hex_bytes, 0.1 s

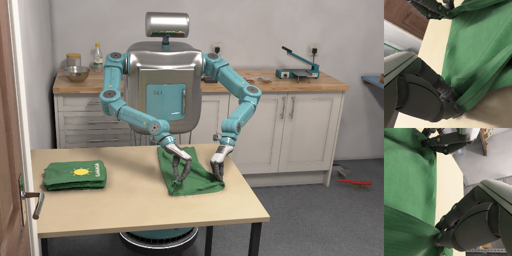R -7 804 1578, -5 90 -44, 96 -9 -28, 0, tips 15 35 126, 21 50 126, 4 49 127. L 154 832 1648, 14 98 -15, 55 5 83, 0, tips 15 -37 126, 21 -52 126, 4 -51 126. Base. Camera 856, 2 35 94, 100 -5 0

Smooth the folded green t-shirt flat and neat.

82A81682A7F77E4802FFF800800800800800800800800800800800800800800800FFF800800800800800800800800800800800800
